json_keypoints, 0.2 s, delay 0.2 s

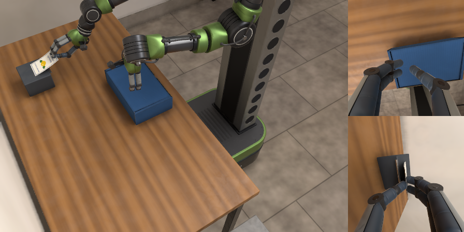R 707 -284 113, 94 0 -34, 34 0 94, 0, tips 0 -6 144, 12 7 146, -12 7 146. L 527 70 166, 6 -1 -100, -26 -96 0, 13, tips 0 16 146, 12 -14 146, -12 -14 147. Base. Camera 857 865 1099, -32 -51 -80, -85 53 1
{"right": {"points": [594.1, -283.9, 154.2, 703.3, -283.8, 103.5, 710.2, -283.9, 122.3], "thumb": [0.0, -5.7, 144.2], "index": [11.5, 7.3, 146.3], "middle": [-11.5, 6.9, 146.1]}, "left": {"points": [520.7, 71.3, 285.6, 523.1, 53.9, 165.7, 531.9, 86.1, 165.8], "thumb": [0.0, 16.1, 145.6], "index": [11.5, -14.4, 146.3], "middle": [-11.5, -14.4, 146.6]}, "base": [0.0, 0.0, 0.000]}

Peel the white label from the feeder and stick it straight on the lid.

{"right": {"points": [543.2, -218.2, 184.1, 653.3, -221.2, 135.6, 659.9, -219.7, 154.4], "thumb": [0.0, 1.5, 140.8], "index": [11.5, 0.8, 142.9], "middle": [-11.5, -0.7, 143.4]}, "left": {"points": [522.3, 71.2, 284.9, 524.6, 53.5, 165.0, 533.5, 86.2, 165.2], "thumb": [0.0, 15.8, 145.1], "index": [11.5, -14.7, 146.4], "middle": [-11.5, -14.8, 146.8]}, "base": [-0.1, -0.1, 0.000]}
